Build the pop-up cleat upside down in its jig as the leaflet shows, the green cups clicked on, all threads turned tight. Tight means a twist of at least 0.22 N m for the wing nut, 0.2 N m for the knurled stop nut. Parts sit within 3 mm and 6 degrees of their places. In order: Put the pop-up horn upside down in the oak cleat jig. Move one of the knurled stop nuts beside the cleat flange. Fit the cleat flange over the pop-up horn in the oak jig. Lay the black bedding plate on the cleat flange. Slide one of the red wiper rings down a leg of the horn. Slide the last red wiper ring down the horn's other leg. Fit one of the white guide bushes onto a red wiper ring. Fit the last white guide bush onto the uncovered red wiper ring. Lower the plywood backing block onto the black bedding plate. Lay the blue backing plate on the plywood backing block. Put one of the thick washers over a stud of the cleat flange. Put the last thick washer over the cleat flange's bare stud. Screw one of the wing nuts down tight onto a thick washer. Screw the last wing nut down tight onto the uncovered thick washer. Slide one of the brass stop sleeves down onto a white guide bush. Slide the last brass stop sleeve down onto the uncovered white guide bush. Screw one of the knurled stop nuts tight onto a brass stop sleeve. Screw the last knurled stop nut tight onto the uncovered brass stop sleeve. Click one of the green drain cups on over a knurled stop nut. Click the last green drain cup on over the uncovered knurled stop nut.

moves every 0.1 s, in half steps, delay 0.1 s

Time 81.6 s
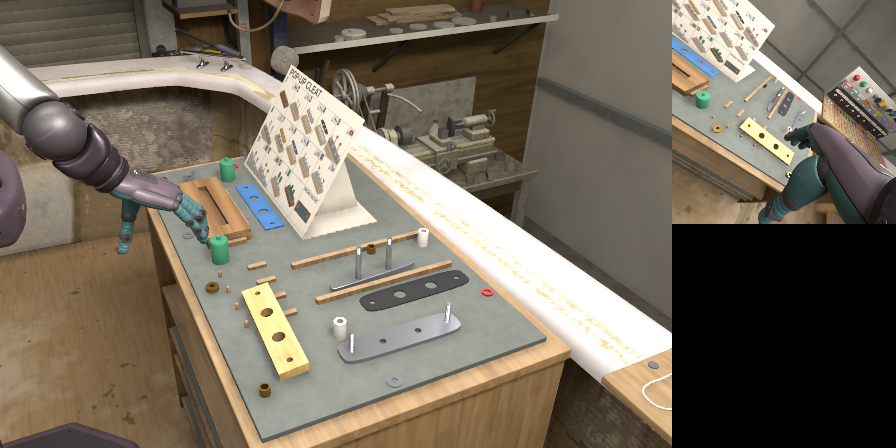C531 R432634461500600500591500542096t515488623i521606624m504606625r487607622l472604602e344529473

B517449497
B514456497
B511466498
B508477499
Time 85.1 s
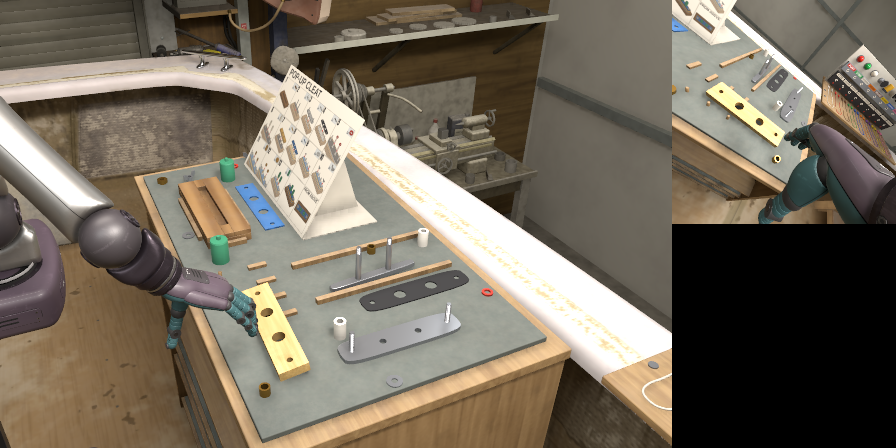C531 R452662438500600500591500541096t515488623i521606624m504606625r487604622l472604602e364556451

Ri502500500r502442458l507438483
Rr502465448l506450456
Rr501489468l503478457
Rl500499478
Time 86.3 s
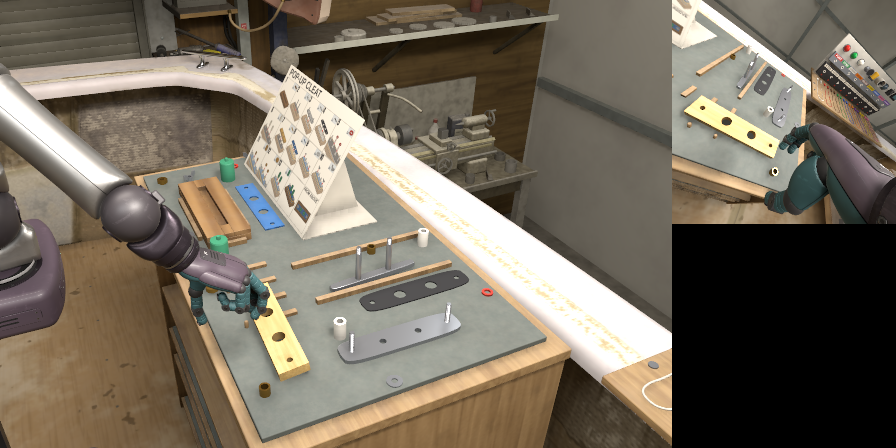C531 R458659445500600500596500526064t515507624i524584625m506588625r490540566l478539560e366554457

R562504581500546497500t500510500i500488500m501488500e542496561
R558504574500544497500t500509500i500495500m500488500e544498567
R555502571500542497500t500507500i500496500m500495500e546500575
R552502571500538497500t500503500m500496500e545504584
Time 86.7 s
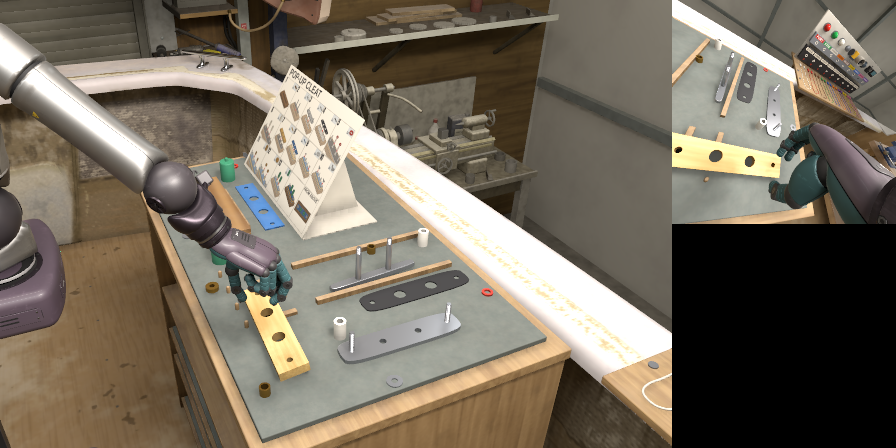C531 R470660460500600500600500497034t515522624i524570625m506570625r490540566l478539560e373554467

R551502569500538497500t500499500i500499500m500499500e544506589
R552502571500540497500t500507498i499496499m500495498r500500499l501500499e544512597
R556502576499542496500t500502500i500499500m500499500r500501500e546518603
R559504580498546497500t500507499i500496499m500497499r500500499l500500499e549526603
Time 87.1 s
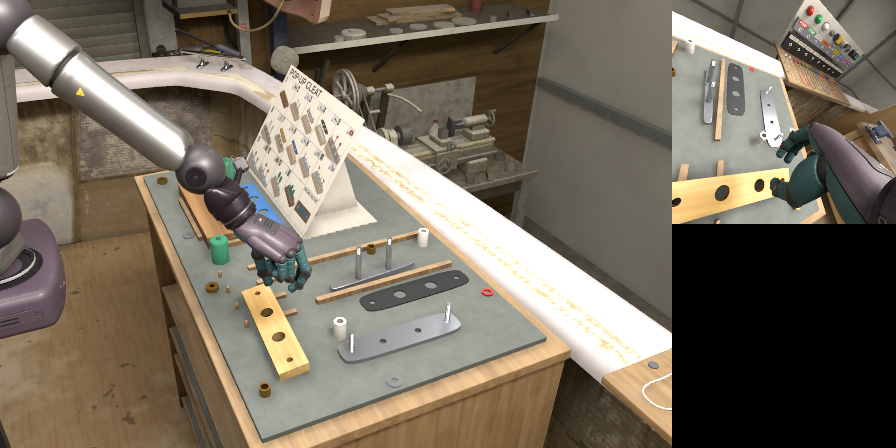C531 R478661469501600500598499480029t515524624i524568625m506568625r490540566l479539560e381554480

R569504590498552497500t500498501i500501501m500502501r500500501l500500501e556536616
R582504604498560497500i500502500l500500501e564552627
R592504618498568497500e573570635
R597506627496572495500i500501500e580590632
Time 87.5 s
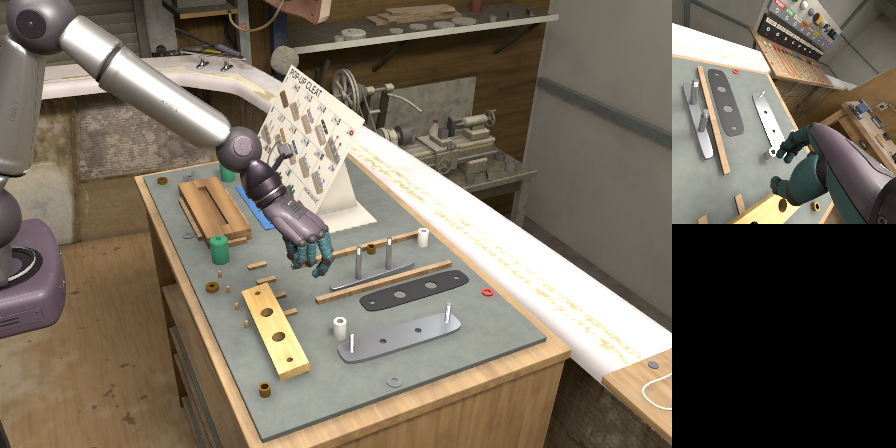C531 R488662482502600499589498454026t515526624i524567625m506568625r490540566l479539560e389559496

R598506629496574495500
R596508626496572495500
R580518608498560497500
R558530582499544498500
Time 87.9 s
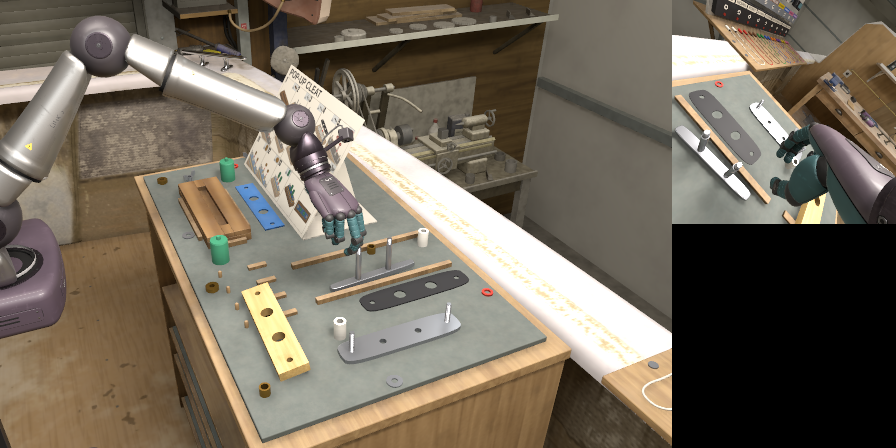C531 R505663501503600496564495424028t515525625i524569625m506568625r490540566l479539560e403574516

R533532548502528499500
R515522524
R505510506502506499500
hold
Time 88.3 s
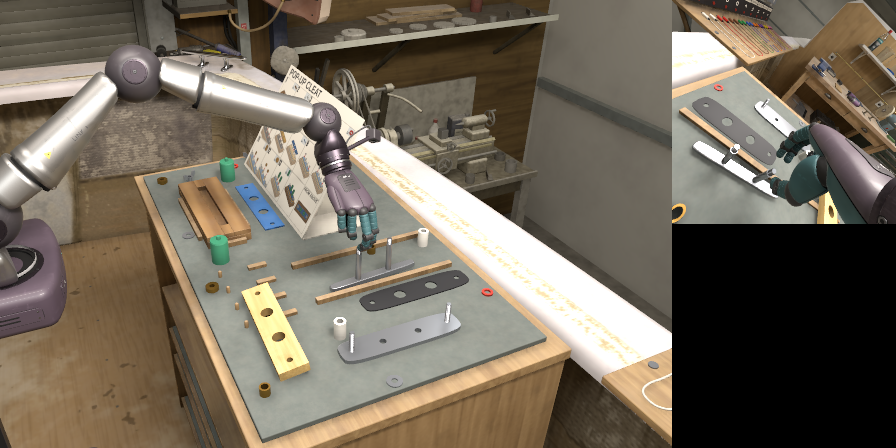C531 R512667512502600495547495412028t515525625i524568625m506568625r490540566l479539560e412588523

hold
R499498498
hold
hold
R498496497
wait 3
R499500498
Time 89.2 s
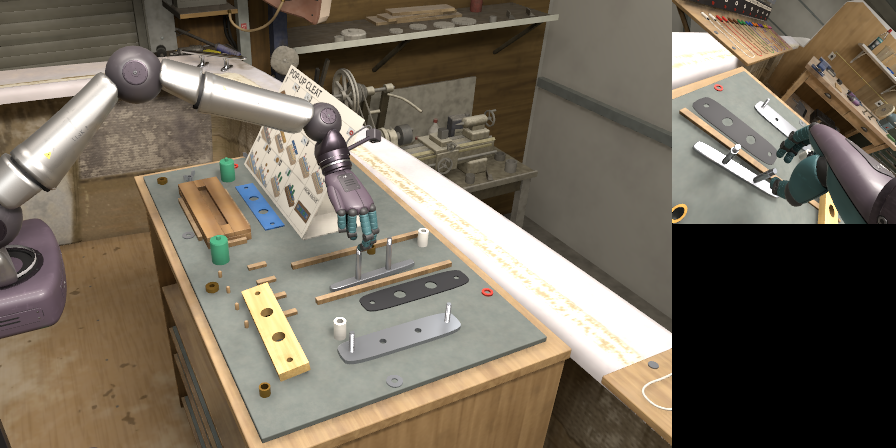C531 R512667512503600495547495412028t515525625i524568625m506568625r490540566l479539560e412589523

R498512497
R498528497
R498540497
R499546498
R497540500
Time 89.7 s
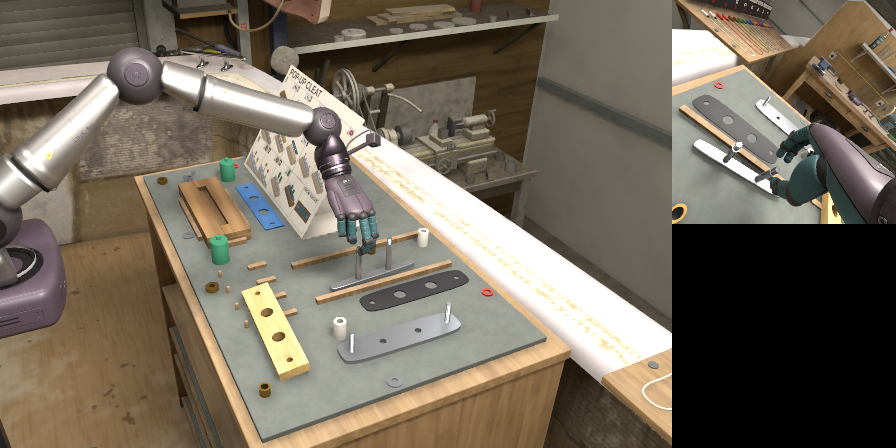C531 R512671512503600495547495412028t515525625i524568625m506568625r490540566l479539560e413590523

R497530500
R499518498
R498508497
hold
